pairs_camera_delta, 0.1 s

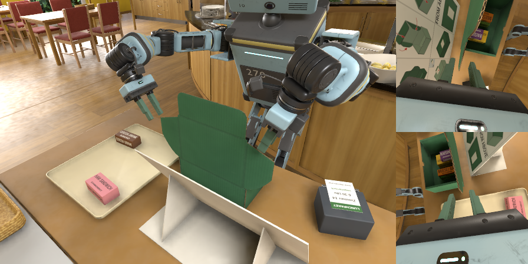R -143 -60 848, 51 86 11, -61 45 -66, 33. L 166 26 622, -23 69 68, 61 -44 65, 32. Base. Camera 1419, -3 -84 -54

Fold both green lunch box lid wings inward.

R: position x=+1 y=+1 z=+0 rotation rx=+0.0 ry=+0.1 rz=+0.0 | L: position x=-1 y=+0 z=+1 | base forward=+0 left=+0 turn_left=+0.0
